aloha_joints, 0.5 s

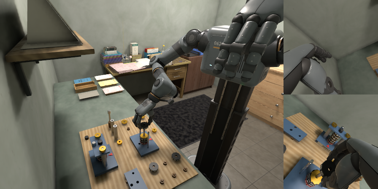R joints 15 53 -51 123 7 -76 80, 497 -183 153, 1 1 -100, 97 -24 1, 38, tips 17 18 123, 26 73 125, 6 73 124, -14 43 56. L joints 154 73 -131 112 107 -57 56, 580 181 586, 0 0 -100, -100 -1 0, 96, tips 17 13 122, 29 -106 123, 6 -107 125, -18 -107 121. Torso joints 829. Base. Camera 918 281 674, -57 -66 -48, -76 65 1
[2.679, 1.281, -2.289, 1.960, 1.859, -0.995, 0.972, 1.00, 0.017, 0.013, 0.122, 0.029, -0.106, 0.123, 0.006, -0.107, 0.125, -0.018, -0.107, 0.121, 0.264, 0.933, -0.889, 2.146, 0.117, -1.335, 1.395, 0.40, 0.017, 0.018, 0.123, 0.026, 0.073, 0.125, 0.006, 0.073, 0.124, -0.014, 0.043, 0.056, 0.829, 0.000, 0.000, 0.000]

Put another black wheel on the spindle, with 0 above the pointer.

[2.679, 1.279, -2.287, 1.956, 1.863, -0.998, 0.969, 1.00, 0.017, 0.013, 0.122, 0.029, -0.106, 0.123, 0.006, -0.107, 0.125, -0.018, -0.107, 0.121, 0.258, 0.921, -0.925, 2.094, 0.081, -1.287, 1.420, 0.25, 0.018, 0.031, 0.121, 0.025, 0.067, 0.123, 0.006, 0.067, 0.123, -0.013, 0.042, 0.056, 0.827, 0.000, 0.000, 0.000]
